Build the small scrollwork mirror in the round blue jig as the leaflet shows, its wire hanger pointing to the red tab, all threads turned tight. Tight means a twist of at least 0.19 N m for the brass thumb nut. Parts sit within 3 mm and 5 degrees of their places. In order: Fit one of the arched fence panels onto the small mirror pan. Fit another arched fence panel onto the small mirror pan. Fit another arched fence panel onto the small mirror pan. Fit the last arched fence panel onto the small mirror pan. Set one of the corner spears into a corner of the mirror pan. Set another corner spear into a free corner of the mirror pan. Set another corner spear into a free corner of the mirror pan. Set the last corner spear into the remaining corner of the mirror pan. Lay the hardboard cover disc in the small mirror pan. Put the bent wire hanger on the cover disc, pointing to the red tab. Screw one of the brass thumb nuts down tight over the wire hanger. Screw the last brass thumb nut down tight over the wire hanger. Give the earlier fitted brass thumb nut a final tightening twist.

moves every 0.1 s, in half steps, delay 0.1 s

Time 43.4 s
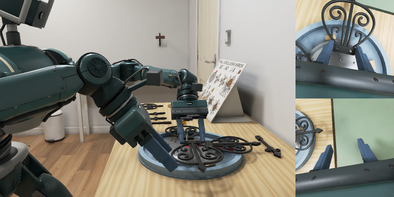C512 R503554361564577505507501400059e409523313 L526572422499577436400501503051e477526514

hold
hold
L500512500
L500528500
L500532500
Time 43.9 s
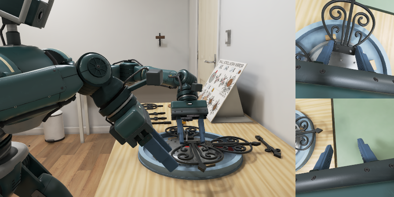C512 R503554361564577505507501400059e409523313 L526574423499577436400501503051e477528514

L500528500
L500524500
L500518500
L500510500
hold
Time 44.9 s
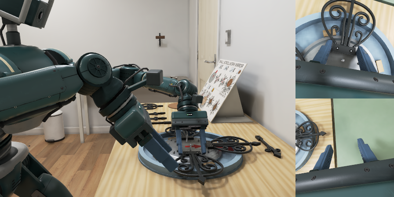C512 R503554361564577505507501400059e409523313 L526581423498577437400500503059e477531513

L500500500
hold
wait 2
L500476500
L498452506
L492444533504492500500
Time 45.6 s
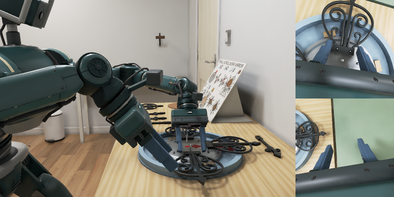C512 R503554361564577505507501400059e409523313 L526576423498577436400500503059e477528514

L486450561508484499500
L480468586510478499500
L475488600510476501505e467460599
L473500604510474503500
L475502604510474503500
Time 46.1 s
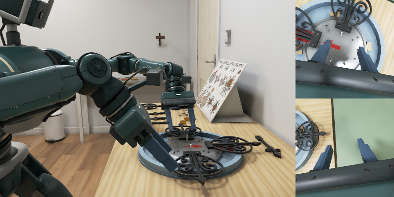C512 R503554361564577505507501400059e409523313 L520568449512583445402501480064e470517537

L473502604512474503500
L473502606512474505500
L473502606510474505500
L473502606510474505500
L473502606512474505500e440488558
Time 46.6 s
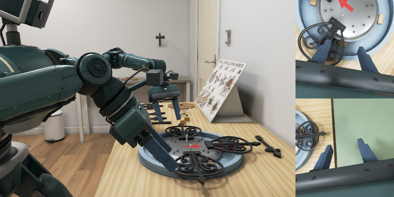C512 R503554361564577505507501400059e409523313 L514569475521588456409501458064e455513558

L473504604513474507500e440490552
L471502606511474507500e435496551
L471502606509474507500
L471502606511474507500
L471502604511474509500
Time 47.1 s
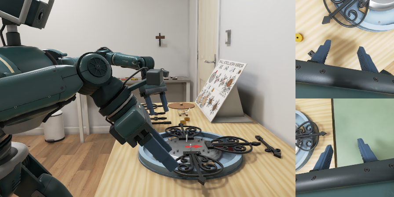C512 R503554361564577505507501400059e409523313 L506569504525592471422501437064e438513571

L471500606509474509500
L471502606509474509500
L471502606509474509500
L471500604509474509500
L469500604509474509500
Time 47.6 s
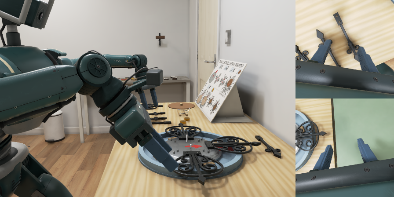C512 R503554361564577505507501400059e409523313 L498569533522596484440500420064e420518579

L469500604507472510500
L471502604507472510500
L469502604507474512500
L469500604505474512500
L467500605505474512500
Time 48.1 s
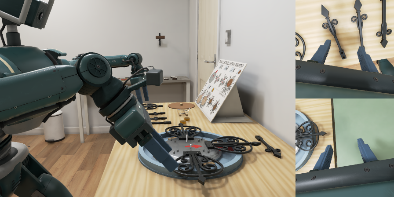C512 R503554361564577505507501400059e409523313 L490569562516599494463500407064e408521581

L469502602505474512500
L469502602503474512500
L467502605503474512500
L467502603503474512500
L469508598503474512500
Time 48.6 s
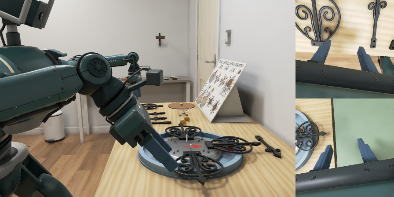C512 R503554361564577505507501400059e409523313 L481570590506600499486500401064e404522582

L471518594503474510500
L481528566503482508500
L490534535502492504500
L499524512
hold
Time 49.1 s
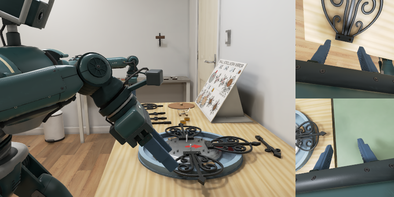C512 R503554361564577505507501400059e409523313 L476576606500600500500500400064e405522582

L500500500
L500500500
L500504500
L500524500500498500500
L500544498
L500548498
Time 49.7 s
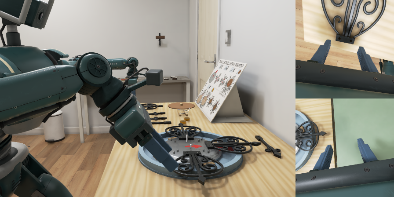C512 R503554361564577505507501400059e409523313 L476580606500600501501501400064e405523582

L500542498
L500526500
L500512500
hold
L500500500
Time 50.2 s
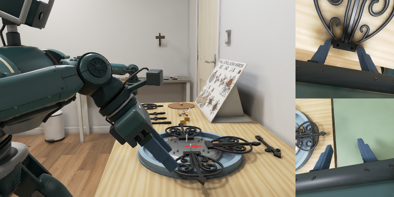C512 R503554361564577505507501400059e409523313 L476588605500600501501501400064e405523582

L500498500500500500460
L500500500500500500460
L500500500500500500460
L500500500500500500460
L500500500500500500490
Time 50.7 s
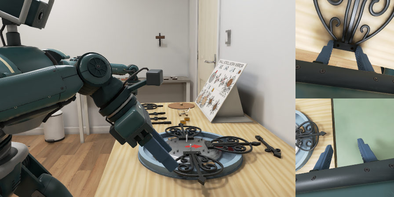C512 R503554361564577505507501400059e409523313 L476588605500600501501501400051e405523582

L500500500500500500490
L500500500500500500490
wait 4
L500474500
L502448494500504500500
L504426478500512500500
L509418461500522500500
L512438447500530500500
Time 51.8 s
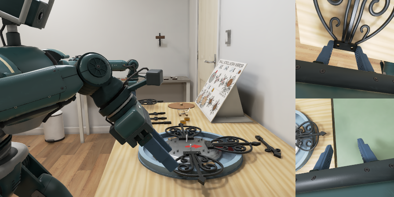C512 R503554361564577505507501400059e409523313 L477576602500600501495501400051e404522582

L514468437500536502500
L515490433498536502500
L515498433498536500500
L515500433500538500500
L515500433500538500500
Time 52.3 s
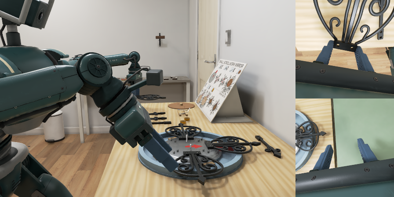C512 R503554361564577505507501400059e409523313 L481569585500600501462501407051e406522582

L515500431498538500500
L515500433498538500500
L515500433500538500500
L513500433500536500500
L513500433498536500500
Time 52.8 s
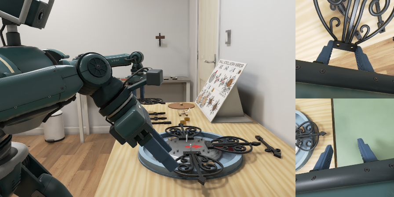C512 R503554361564577505507501400059e409523313 L485569566500600501431501427051e412521581

L515500433498538500500
Re500500498 L515500433500538500500e534488494
L515500433500538500500e533488492
L515498433498538498500e535488489
L515500433498538500500
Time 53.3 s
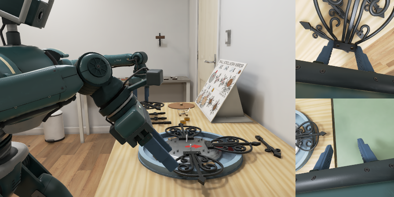C512 R503554361564577505507501400059e409524313 L489569547500600501410500456051e422519579

L515500433500538500500
L515500433500536500500
L513500433500536500500
L513500433500538500500
L515500431498538500500
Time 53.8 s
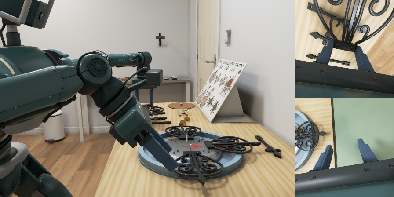C512 R503554361564577505507501400059e410524313 L493569529500600501400500490051e434517574

L515498433498536500500
L515500433500538500500
L515500435500538500500
L515500433498538500500e546492467
L515500433498538498500e545490463
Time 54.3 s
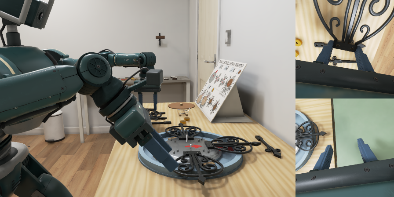C512 R503554361564577505507501400059e410524313 L497569510500600501404500526051e448515565

L515500433500536498500e545492461
L513500433500536500500e545494457
L513500433500538500500
L515498433500538500500
L515498433498536500500
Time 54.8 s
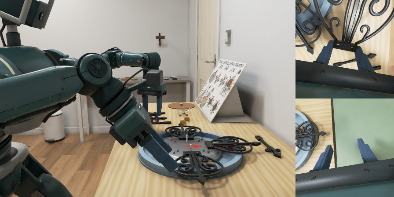C512 R503554361564577505507501400059e410524313 L501569490500600501421500562051e460513552

L513500435498536500500
L515500433500538500500
L515500433500538498500
L515500433500538498500
L513500433500536500500
